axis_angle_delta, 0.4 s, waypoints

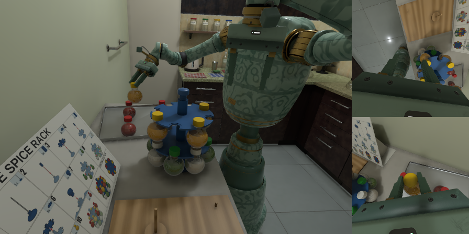R 589 -170 239, 69 29 -66, 39 -92 0, 35. L 422 403 391, 1 0 -100, 75 -67 1, 60. Base. Camera 738 778 510, -33 -84 -42, -94 34 4

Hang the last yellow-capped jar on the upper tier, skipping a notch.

right position: -6.5 14.4 0.2; rotation: 0.01 0.00 1.00 22.6; gripper: 2.5
left position: 0.0 0.0 0.0
base: 0.0 0.0 0.0
